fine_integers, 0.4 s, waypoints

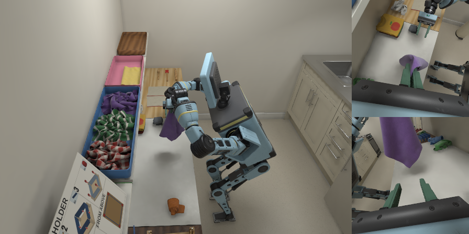R 467 -184 166, 1 91 -41, 100 -2 -1, 49. L 464 58 396, 17 -47 -87, -98 -12 -13, 4. Base. Camera 524 1316 1348, -5 -78 -62, -100 5 2
46748,-18427,16589,-15279,-14960,-9846,4885,46386,5798,39626,20893,-19037,6629,368,0,0,0

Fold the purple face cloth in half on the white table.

46590,-17618,16389,-15138,-14830,-9965,4885,46586,5787,39826,22667,-16421,6374,462,3,-20,0
